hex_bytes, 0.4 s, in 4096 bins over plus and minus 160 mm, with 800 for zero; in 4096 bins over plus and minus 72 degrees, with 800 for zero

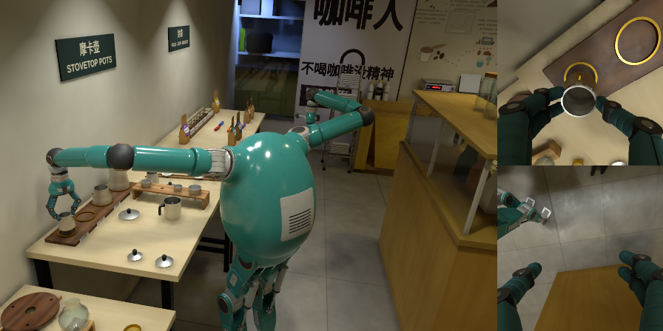R 351 626 1884, 1 100 -1, 27 0 96, 100, tips 0 -60 145, 12 58 146, -12 58 147. L -673 775 1267, -1 100 -1, 73 1 68, 37, tips 0 27 145, 12 -27 147, -12 -27 147. Base. Camera 1734, 2 39 92, 100 -5 0

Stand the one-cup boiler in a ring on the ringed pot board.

80080080080080080032D8008008008008008008008008008548228FC82D815800D3C800800800800800800800800800800800800
